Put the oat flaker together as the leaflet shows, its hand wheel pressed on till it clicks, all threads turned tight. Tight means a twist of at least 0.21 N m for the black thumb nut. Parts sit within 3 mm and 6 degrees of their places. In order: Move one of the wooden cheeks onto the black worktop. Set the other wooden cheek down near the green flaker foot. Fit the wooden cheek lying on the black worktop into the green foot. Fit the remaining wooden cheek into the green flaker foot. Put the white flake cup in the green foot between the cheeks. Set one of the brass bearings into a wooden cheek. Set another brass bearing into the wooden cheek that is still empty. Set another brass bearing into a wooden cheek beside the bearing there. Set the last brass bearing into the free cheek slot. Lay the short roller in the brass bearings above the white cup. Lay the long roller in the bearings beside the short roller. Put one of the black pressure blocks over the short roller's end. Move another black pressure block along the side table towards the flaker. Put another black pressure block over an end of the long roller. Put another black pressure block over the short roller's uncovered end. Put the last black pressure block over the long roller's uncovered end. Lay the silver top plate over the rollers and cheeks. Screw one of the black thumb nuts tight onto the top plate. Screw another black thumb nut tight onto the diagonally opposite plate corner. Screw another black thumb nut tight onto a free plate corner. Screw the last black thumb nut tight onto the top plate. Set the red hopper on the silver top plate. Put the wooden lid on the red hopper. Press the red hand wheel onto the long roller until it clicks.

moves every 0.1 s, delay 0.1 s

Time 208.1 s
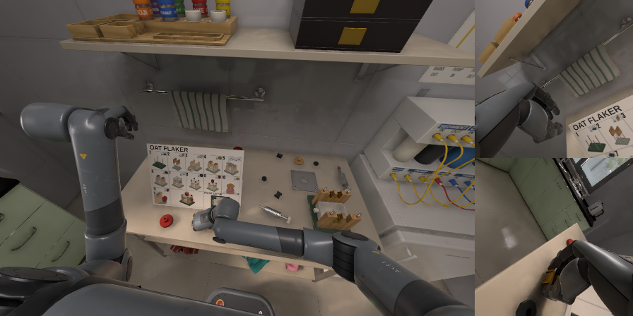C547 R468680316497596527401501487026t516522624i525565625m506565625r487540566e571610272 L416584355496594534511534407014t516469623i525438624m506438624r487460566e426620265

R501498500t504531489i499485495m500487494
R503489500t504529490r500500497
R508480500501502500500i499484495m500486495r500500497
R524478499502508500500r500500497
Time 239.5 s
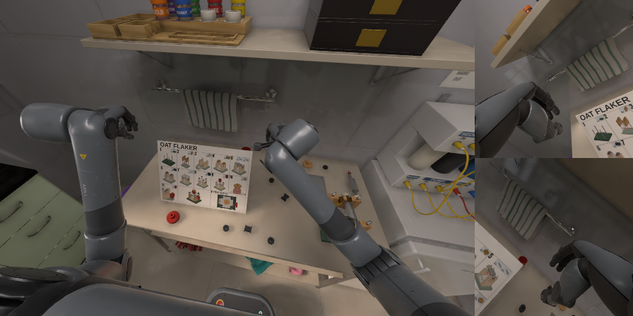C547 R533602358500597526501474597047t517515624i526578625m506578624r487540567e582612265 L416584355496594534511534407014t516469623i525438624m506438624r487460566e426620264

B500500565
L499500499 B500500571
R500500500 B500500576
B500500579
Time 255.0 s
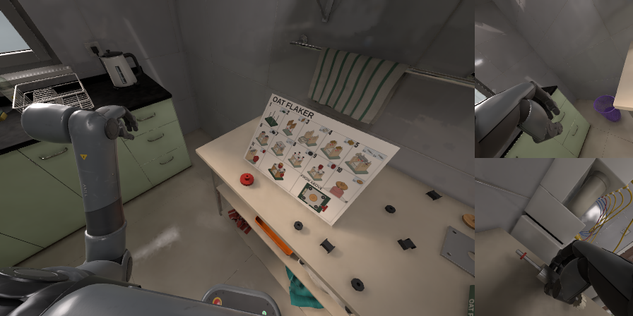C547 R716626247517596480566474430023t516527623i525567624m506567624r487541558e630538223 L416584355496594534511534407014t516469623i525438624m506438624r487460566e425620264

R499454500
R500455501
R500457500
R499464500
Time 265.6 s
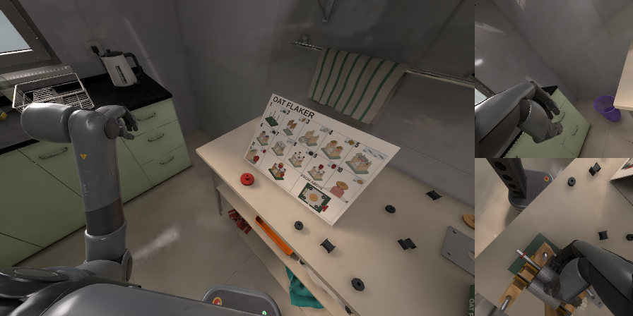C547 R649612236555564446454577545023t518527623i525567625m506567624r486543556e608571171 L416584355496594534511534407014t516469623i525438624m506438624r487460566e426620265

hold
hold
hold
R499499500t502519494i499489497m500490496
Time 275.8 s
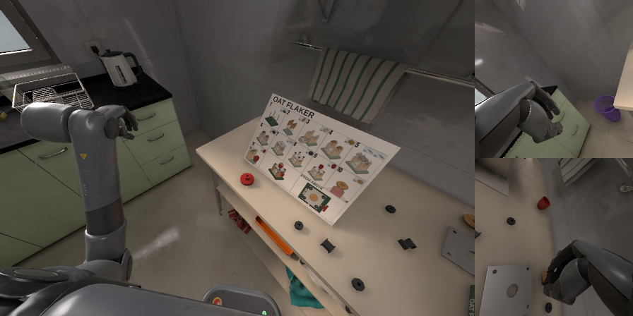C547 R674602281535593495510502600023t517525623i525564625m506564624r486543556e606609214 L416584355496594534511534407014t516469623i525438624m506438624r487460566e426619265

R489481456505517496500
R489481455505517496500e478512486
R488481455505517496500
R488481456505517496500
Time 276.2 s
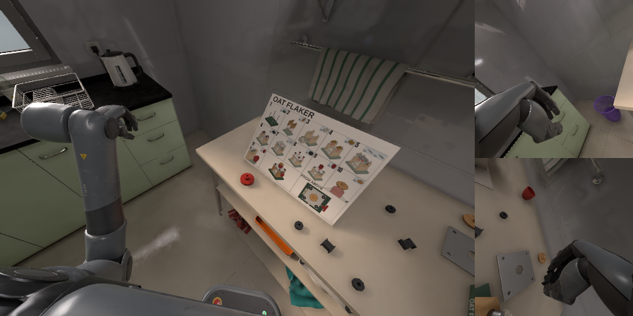C547 R670593262540592493534492594023t517525623i525564625m506564624r486543556e596615207 L416584355496594534511534407014t516469623i525438624m506438624r487460566e426620265

R489481456505518496500
R490482456505518496500
R491491463504516496500
R495502474504513496500e476513511
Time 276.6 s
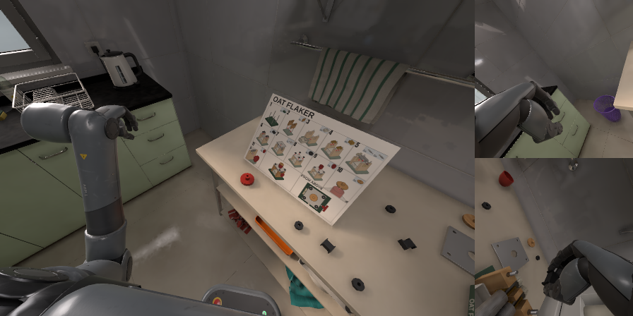C547 R666586243544589490556482581023t517525623i525564625m506564624r486543556e588618202 L416584355496594534511534407014t516469623i525438624m506438624r487460566e426620265

R497511483503511496500t505535486i498481493m500485493e476522556
R497519493502508498500e474521572
R498526501501507500500t505536485i498480492m500484493e471513552
R499523501501505499500e473506524
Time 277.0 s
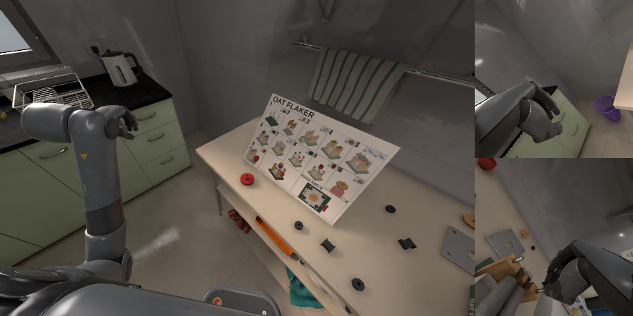C547 R664594238545588487565477572023t517525623i525564625m506564624r486543556e576625223 L416584355496594534511534407014t516469623i525438624m506438624r487460566e426619264

R500517500501503499500t505531489i499483494m500487494
R500509500500502499500t504526492i499485495m500489496
R500504501
hold
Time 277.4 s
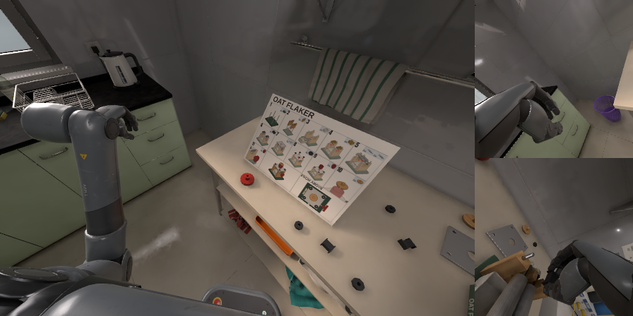C547 R664599239546588487568475569023t517525624i525565625m506565625r486543556e570626226 L416584355496594534511534407014t516469623i525438624m506438624r487460566e426620265

hold
hold
R501507499501500501500
R502513500502500501500
R501513500
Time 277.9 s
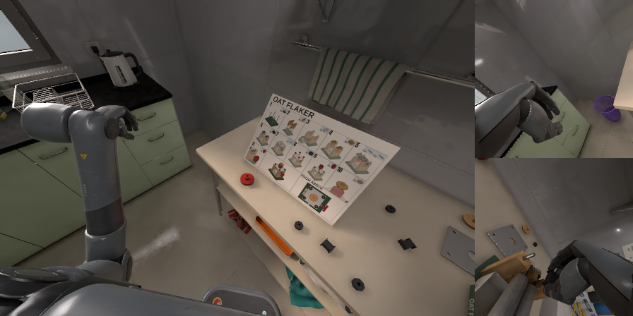C547 R665600238545588487568475569023t517525624i525565625m506565625r486543556e568627226 L416584355496594534511534407014t516469623i525438624m506438624r487460566e426620265

R499509501501500500500
R497504502
R496501504501500501500
R498500503504498504500
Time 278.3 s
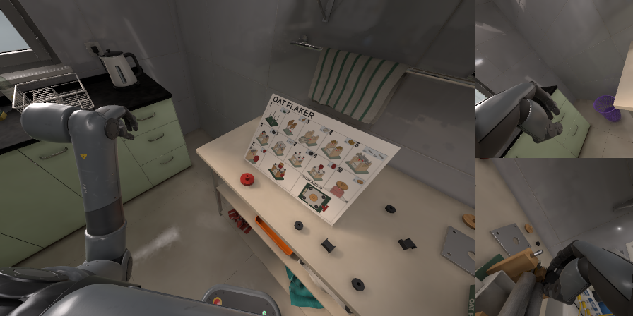C547 R664604239545589489568475569023t517525624i525565625m506565625r486543556e565627227 L416584355496594534511534407014t516469623i525438624m506438624r487460566e426620265

R501500500507497507500
R503500499509496509500t505530489i499484494m500487494
R503501499510496509500t505533487i499482493m500485493
R505500501507498506500t505532488i499483494m500486494
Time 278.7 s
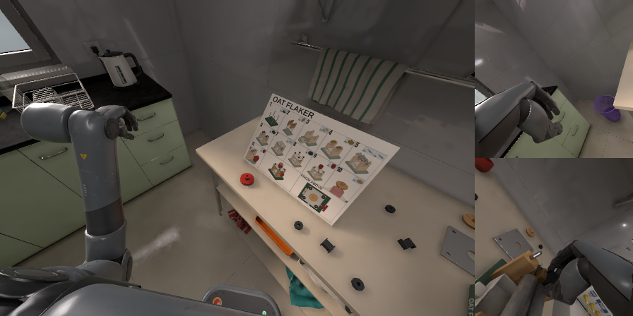C547 R664604239536593500567474569023t516525623i525564625m506564624r486543556e572626227 L416584355496594534511534407014t516469623i525438624m506438624r487460566e426620265

R506500503502500503500t504528490i499485495m500489495
R506500504496500505500t504527491
R505501504491500510500t504529490
R505502504488500512500t505532489i499484495m500487495
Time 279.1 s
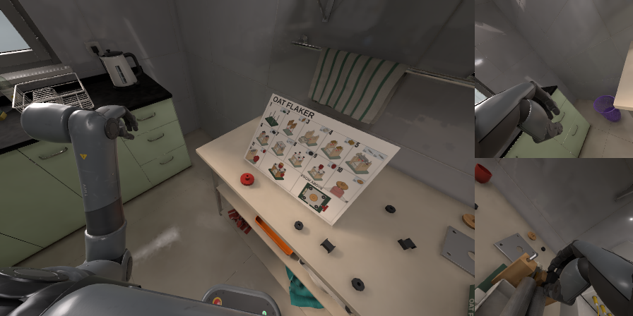C547 R666604240528596500569480570023t517524623i525564625m506564624r486543556e579625226 L416584355496594534511534407014t516469623i525438624m506438624r487460566e426620265

R505503504488500512500t505536487i499482494m500486494
R503502502492500508500t505537485i498481493m500485493
R500502500
R499503499
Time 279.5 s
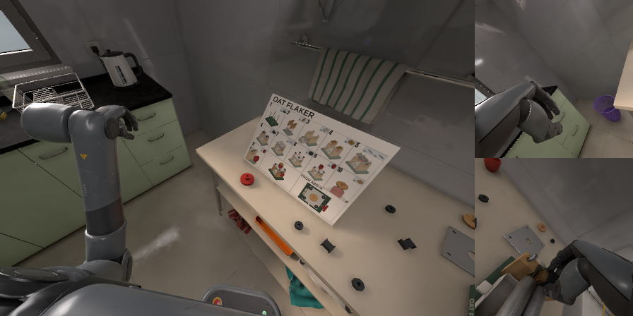C547 R667605241514598486570500571023t517525623i525564625m506564624r486543556e586622224 L416584355496594534511534407014t516469623i525438624m506438624r487460566e426620265

R500503500t505534487i499482493m500486494
Rt504527492i499486496m500490496
hold
hold
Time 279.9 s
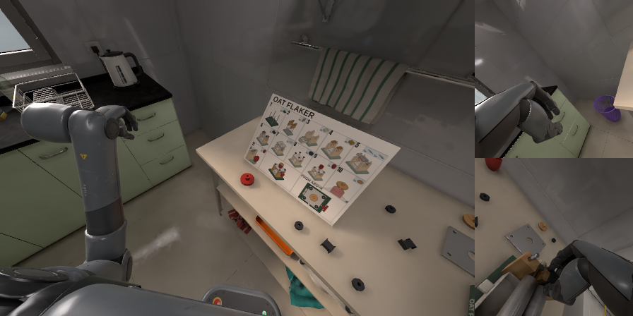C547 R667606241514598486570500571023t517525623i525564625m506564624r486543556e586622224 L416584355496594534511534407014t516469623i525438624m506438624r487460566e426620265

Rt502514497i499493498m500495498
Rt500500499i500499500m500499500
Rt500499500i500501500m500501500
Rt500499500i500502500m500501500
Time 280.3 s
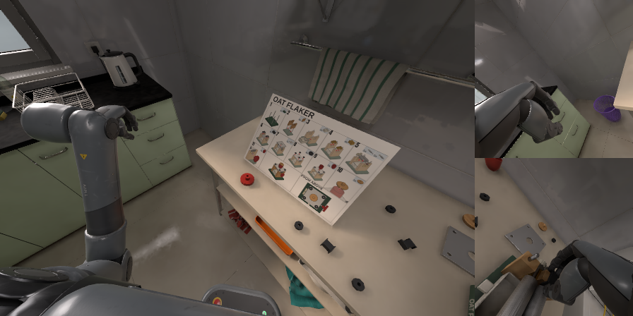C547 R667606241514598486570500571027t517522623i525565625m506565625r486543556e586622224 L416584355496594534511534407014t516469623i525438624m506438624r487460566e426620265

Rt500499500i500502500m500502500
Rt500499500i500503500m500503500
Rt500494499i501510499m500508499r500499504
Rt500494500i501512499m500508500r500499505
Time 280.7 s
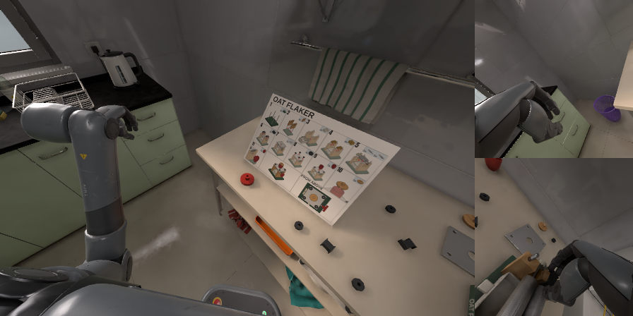C547 R667606241514598486570500571033t517520623i526570625m506569625r486542557e586622224 L416584355496594534511534407014t516469623i525438624m506438624r487460566e426620265

Rt500497500i501507499m500506500r500499505
Ri500501500r500499505
R501492498t500502500r500499505
R504477495r500499504
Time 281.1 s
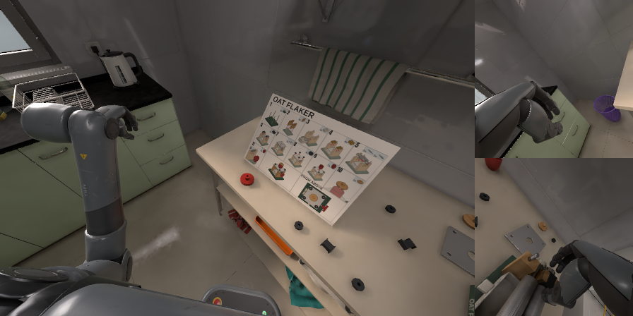C547 R667605240514598486570500571042t517517623i526576625m506575625r487541564e587622224 L416584355496594534511534407014t516469623i525438624m506438624r487460566e426620265

R508467492
R511466489e532482492
R510474490e524485486
R505487494e511492490
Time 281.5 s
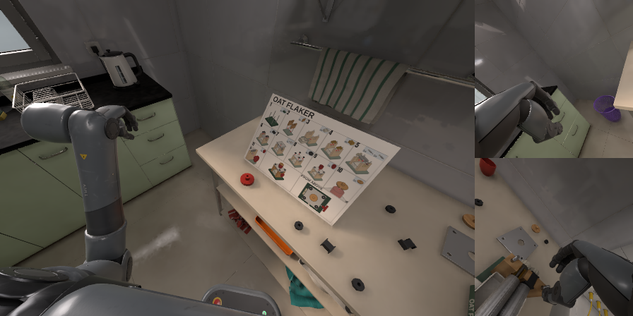C547 R671592236514598486570500571041t517518623i526576625m506575625r487540566e599616221 L416584355496594534511534407014t516469623i525438624m506438624r487460566e426620265

Re502499497
hold
hold
hold
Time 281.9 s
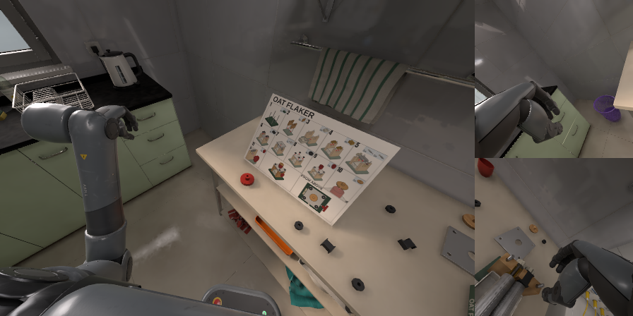C547 R671591236514598486570500571041t517518623i526576625m506575625r487540566e599615220 L416584355496594534511534407014t516469623i525438624m506438624r487460566e426620264

R497500507503498498500e495503496
R492499516507496497500e490506492
R487499526511494496500e483509491
R483499534515493494500e478512500
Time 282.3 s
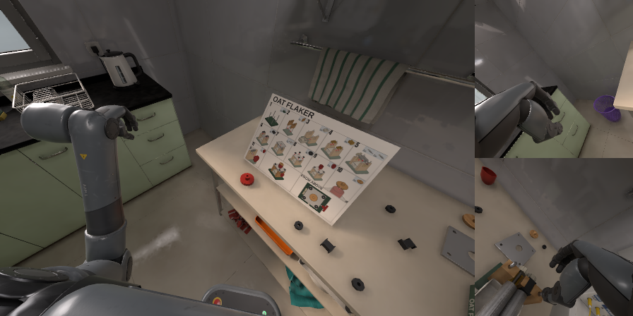C547 R668591243518598496566491574041t517518623i526576625m506575625r487540566e595617217 L416584355496594534511534407014t516469623i525438624m506438624r487460566e426620265

R482499537516492493500e474515512
R482499537516492494500
R482499537516492494500
R483499535516492494500
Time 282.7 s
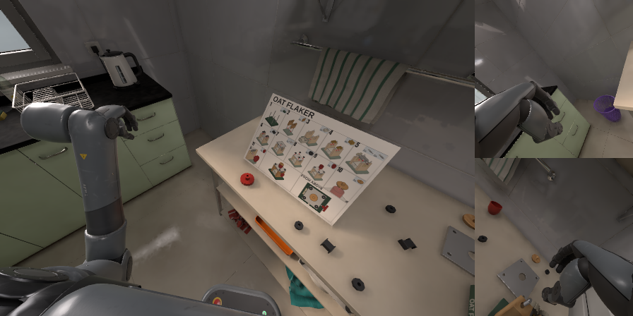C547 R660590260527594522555467576041t517518623i526576625m506575625r487540566e584623224 L416584355496594534511534407014t516469623i525438624m506438624r487460566e426619265

R486499530513493495500
R489500524511494496500e477504524
R491500520510495496500e477498556
R491500522510496496500e475484590
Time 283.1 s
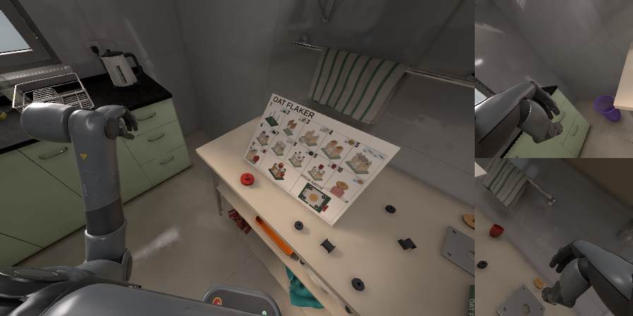C547 R655590271530586541545449573041t517518623i526576625m506575625r487540566e573625238 L416584355496594534511534407014t516469623i525438624m506438624r487460566e426620265

R488500526510495496500e474469599
R486500528510494496500e475461583
R485500530511493495500e473460563
R485500533513492494500e470465545
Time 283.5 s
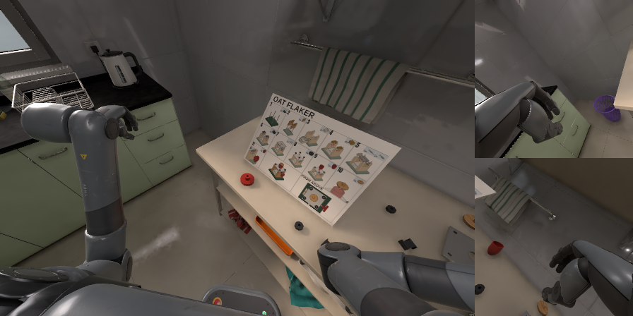C547 R650589284532576557535435567041t517518623i526576625m506575625r487540566e561610274 L416584355496594534511534407014t516469623i525438624m506438624r487460566e426620264

R486500530512493495500e474472529
R489500524510495496500e482479520
R494500514506497498500e490486512
R498500505e497495505
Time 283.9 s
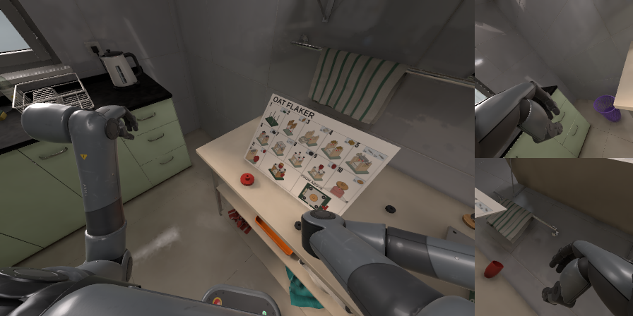C547 R645589295531564570526423559041t517518623i526576625m506575625r487540566e552600283 L416584355496594534511534407014t516469623i525438624m506438624r487460566e426620264

hold
R501500499500500500500
hold
hold
R500497500 L500498500
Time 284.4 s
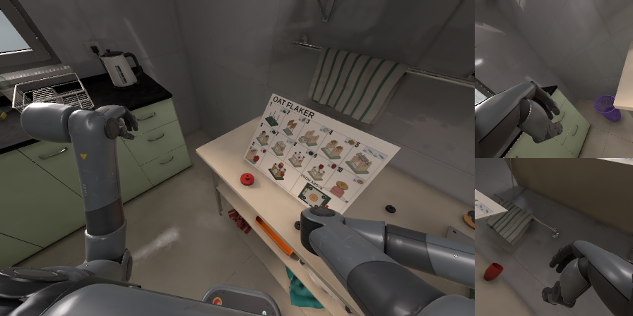C547 R645589295531564570526423559041t517518623i526576625m506575625r487540566e552600283 L416584355496594534511534407014t516469623i525438624m506438624r487460566e426620265

R500493500e499493500 L500493500e500493500
R500487500e499486500 L500487500e501486499
R500482500e499481500 L500482500e501481498
R500478499e500479500 L500478499e500479501
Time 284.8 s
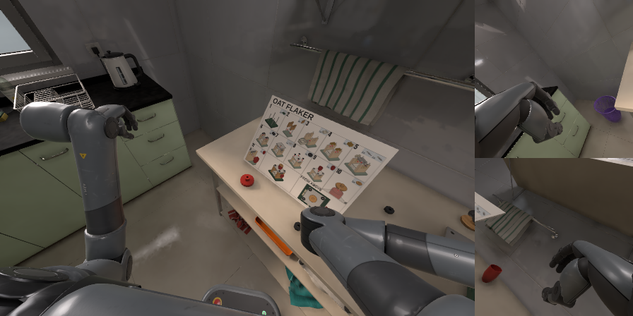C547 R645589295531564570526423559041t517518623i526576625m506575625r487540566e552599283 L416584355496594534511534407014t516469623i525438624m506438624r487460566e426618265

R500473499e502478501 L500473499e498477505
R500475500e501479501 L500475500e498478504
R500479500e500480500 L500479500e499479501
R500480500e499480500 L500480500e500480500
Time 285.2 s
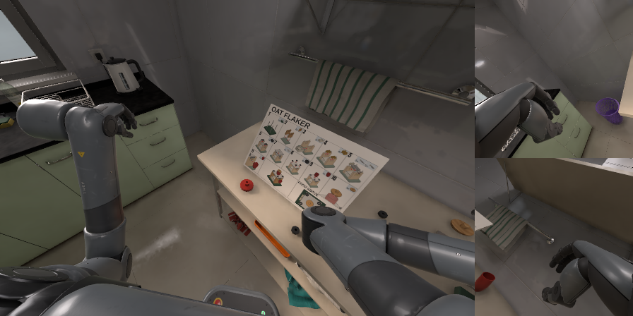C547 R645587295531564570526423559041t517518623i526576625m506575625r487540566e553599284 L416583355496594534511534407014t516469623i525438624m506438624r487460566e425618266

R500481500e499480500 L500480500e501480499
R500480500e499479500 L500480500e501479499
R500480500e499479500 L500480500e500479499
R500479500e500479500 L500479500e500479500
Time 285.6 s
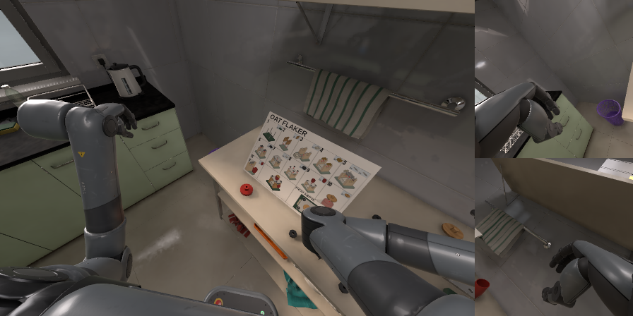C547 R645588295531564570526423559041t517518623i526576625m506575625r487540566e553599284 L416583355496594534511534407014t516469623i525438624m506438624r487460566e425618266

R500479500e500479500 L500479500e500479500
R500478500e500479500 L500478500e500479501
R500479500e500479500 L500479500e500479500
R500480500e499479500 L500480500e500480499
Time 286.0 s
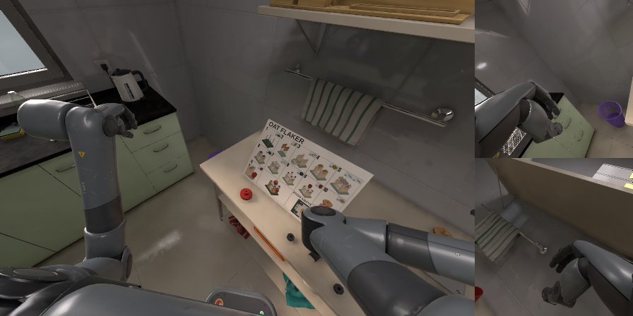C547 R645587295531564570526423559041t517518623i526576625m506575625r487540566e553599284 L416583355496594534511534407014t516469623i525438624m506438624r487460566e425618266

R500480500e499479500 L500480500e500479499
R500479500e500479500 L500479499e500479500
R500481499e499480500 L500481499e501480499
R500485499e498481499 L500485500e502482495
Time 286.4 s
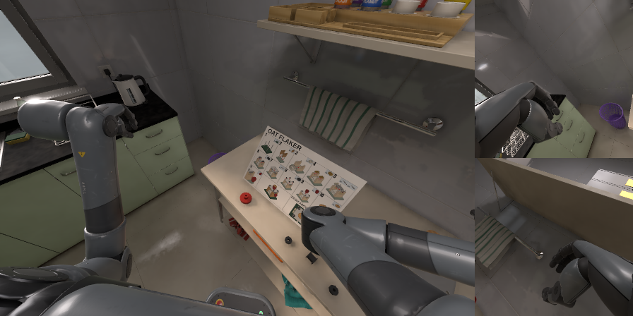C547 R645587295531564570526423559041t517518623i526576625m506575625r487540566e553599284 L416583355496594534511534407014t516469623i525438624m506438624r487460566e426618266

R500491500e498487499 L500491500e501488495
hold
hold
hold
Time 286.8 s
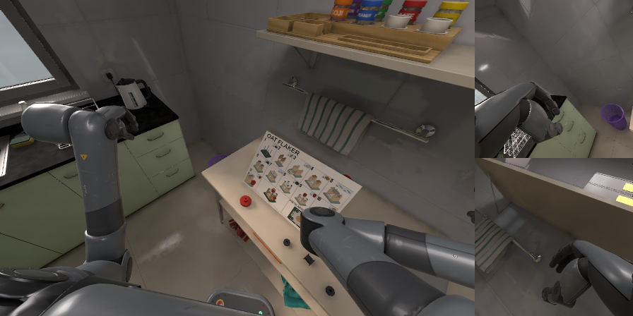C547 R645589295531564570526423559041t517518623i526576625m506575625r487540566e552600284 L416585355496594534511534407014t516469623i525438624m506438624r487460566e426620265

hold
hold
B500500502
B500500507
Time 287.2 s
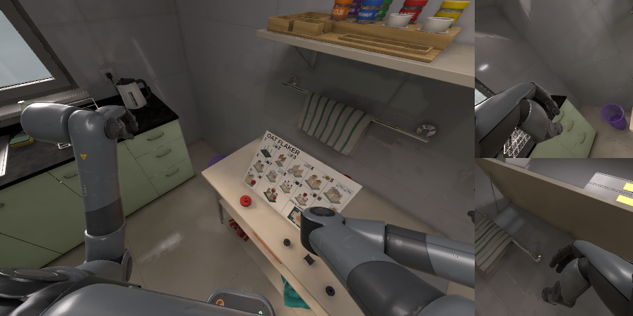C547 R645589295531564570526423559041t517518623i526576625m506575625r487540566e552600283 L416584355496594534511534407014t516469623i525438624m506438624r487460566e426620265

B500500516
B500500527
R499500501 L498500500 B500500537
B500500546
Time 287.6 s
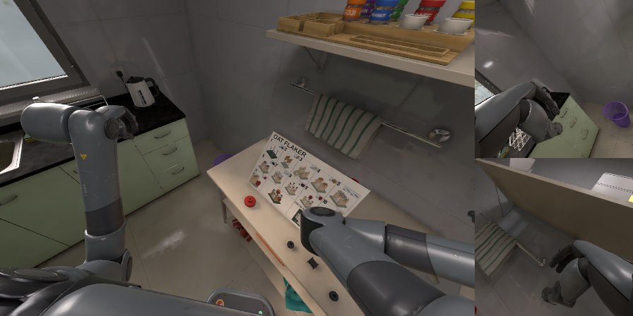C547 R645589295531564570526423559041t517518623i526576625m506575625r487540566e552600283 L416584355496594534511534407014t516469623i525438624m506438624r487460566e425620265

R498499501 B500500553
L499500499 B500500560
B500500566
B500500572
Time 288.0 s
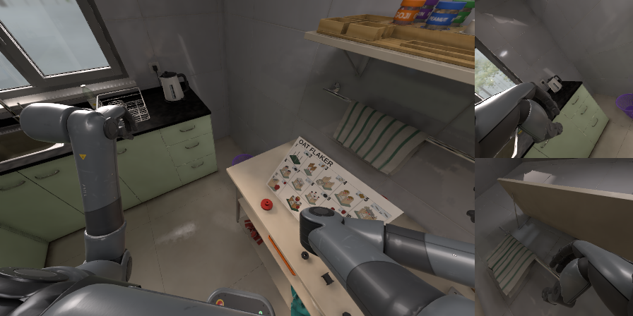C547 R645589295531564570526423559041t517518623i526576625m506575625r487540566e552600283 L416584355496594534511534407014t516469623i525438624m506438624r487460566e426620264

B500500576
L499500499 B500500579
B500500582
R500500500 B500500583
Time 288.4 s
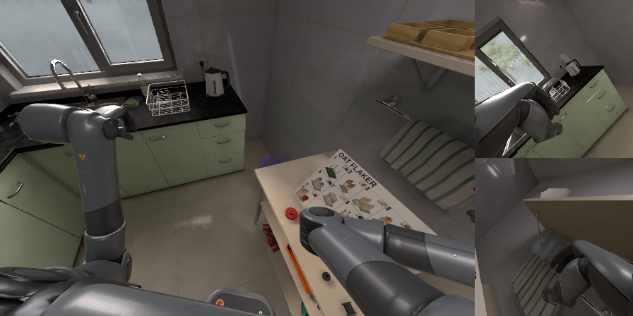C547 R645589295531564570526423559041t517518623i526576625m506575625r487540566e552600283 L416584354496594534511534407014t516469623i525438624m506438624r487460566e426620264

B500500583
B500500581
B500500579
B500500574
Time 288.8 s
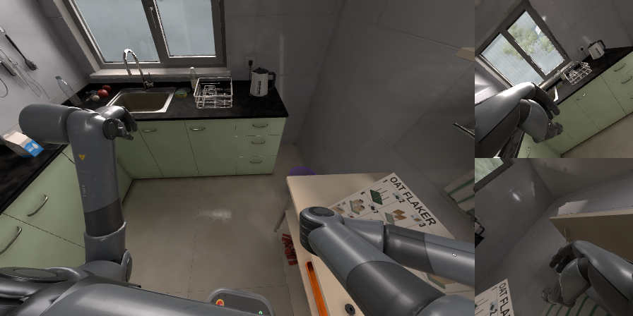C547 R645589295531564570526423559041t517518623i526576625m506575625r487540566e552600283 L416584354496594534511534407014t516469623i525438624m506438624r487460566e426620264

B500500570
B500500563
L501499500 B500500556
B500500549
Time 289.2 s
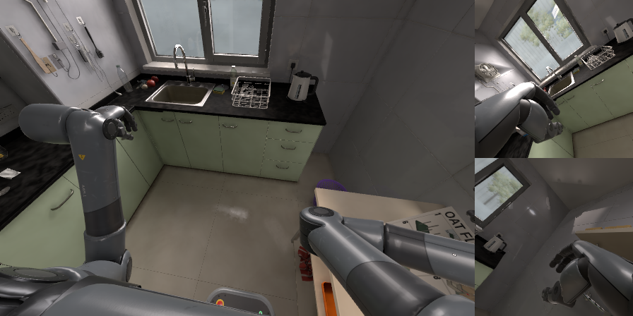C547 R645589295531564570526423559041t517518623i526576625m506575625r487540566e552600283 L416584355496594534511534407014t516469623i525438624m506438624r487460566e426620264

R501500499 B500500541
L501500500 B500500532
R501500499 B500500523
R501500499 L501500500 B500500513
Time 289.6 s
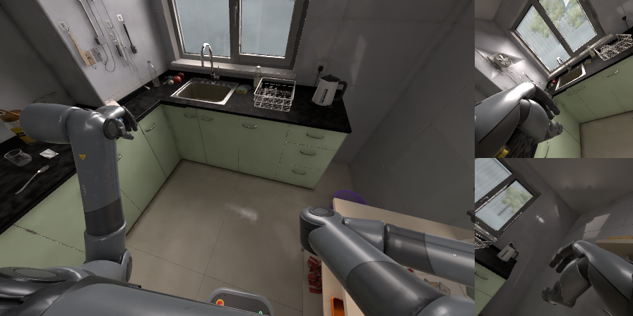C547 R645589295531564570526423559041t517518623i526576625m506575625r487540566e552600283 L416584355496594534511534407014t516469623i525438624m506438624r487460566e426620264

R501500498 L502500501 B502500503
B508500495
B519500487
B531499481
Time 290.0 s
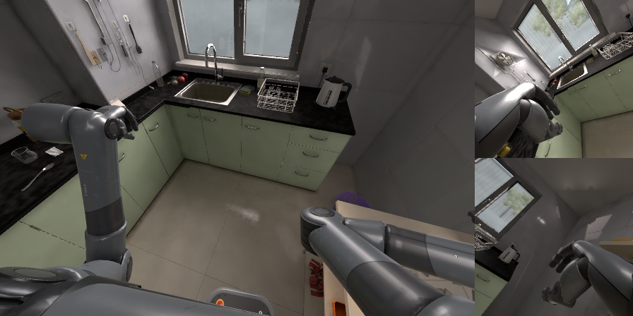C547 R645589295531564571526423558041t517518623i526576625m506575625r487540566e553600285 L416584355496594534511535407014t516469623i525438624m506438624r487460566e426620266

L501502505 B541499475
L502502506 B550499472
R502501502 B558498469
B562498465
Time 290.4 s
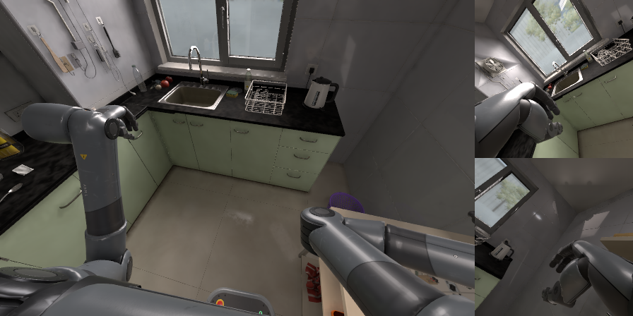C547 R645589295531564570526423559041t517518623i526576625m506575625r487540566e553600284 L416584355496594534511534407014t516469623i525438624m506438624r487460566e426620265

B565498463
B566498464
B566498463
B563498465
